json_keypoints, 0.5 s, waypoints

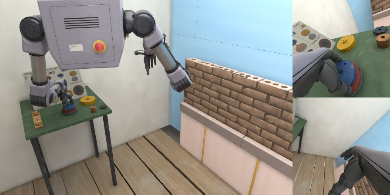R 446 -250 1159, 4 -1 -100, 100 -2 4, 96, tips 15 -12 123, 26 105 124, 5 106 125, -16 106 122, -40 102 103. L 477 339 904, 0 -1 -100, -97 23 0, 77, tips 15 -3 125, 25 -96 127, 5 -94 126, -12 -43 56, -28 -40 51. Base. Camera -888 -205 1607, 90 -2 -44, -4 -100 -4
{"right": {"points": [441.0, -248.7, 1279.2, 387.8, -249.3, 1157.0, 503.7, -251.3, 1161.6], "thumb": [15.0, -12.0, 123.1], "index": [25.9, 105.4, 124.4], "middle": [5.0, 106.3, 125.3], "ring": [-16.1, 106.2, 121.7], "little": [-39.7, 102.0, 103.2]}, "left": {"points": [477.8, 340.9, 1024.4, 430.1, 350.2, 904.3, 524.8, 328.3, 904.4], "thumb": [15.3, -2.5, 124.7], "index": [24.9, -95.8, 127.1], "middle": [5.0, -93.6, 125.6], "ring": [-11.7, -42.6, 55.8], "little": [-27.7, -39.8, 50.6]}, "base": [0.0, 0.0, 0.000]}

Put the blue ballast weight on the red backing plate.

{"right": {"points": [441.3, -248.4, 1279.2, 388.1, -248.9, 1157.0, 504.0, -251.0, 1161.6]}, "left": {"points": [478.2, 341.3, 1014.9, 430.2, 351.0, 894.9, 525.9, 328.8, 895.0], "thumb": [15.2, -1.4, 124.7], "index": [24.9, -97.8, 126.3], "middle": [5.0, -94.7, 125.6], "ring": [-11.6, -42.6, 55.8], "little": [-27.3, -39.1, 51.1]}, "base": [0.2, 0.3, 0.000]}
